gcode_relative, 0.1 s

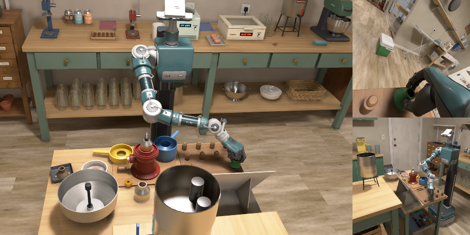R 528 299 66, 12 17 -98, 56 80 21, 27, tips 15 23 124, 24 64 126, 7 67 125, -10 40 66, -21 39 60. Base. Camera 1783 -324 1209, -81 18 -56, 17 98 8

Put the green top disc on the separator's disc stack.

G91 G1 X0.1 Y0.0 Z4.1 A0.0 B0.0 C0.0 S10.5
M100 (index) 0.1 -0.9 -0.5
M100 (ring) 0.0 0.0 -1.0
M100 (little) 0.5 0.0 -1.1
